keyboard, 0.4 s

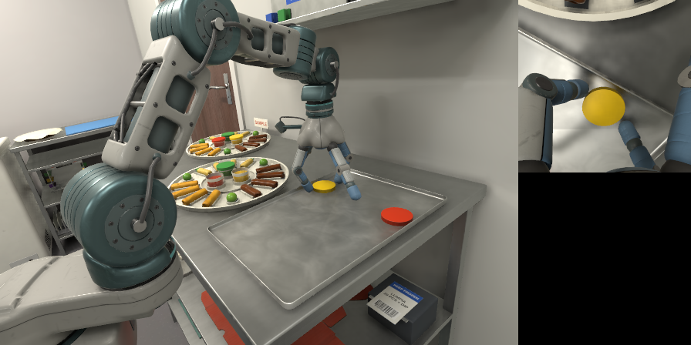R 115 298 645, 0 100 0, 95 0 32, 59, tips 0 -39 158, 124 0 138, 0 39 158, -124 0 138. Base. Camera 320, -5 37 93, 99 14 0

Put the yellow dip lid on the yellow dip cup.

> f1 w1 x10 thumb 0 5 0 middle 0 -5 0
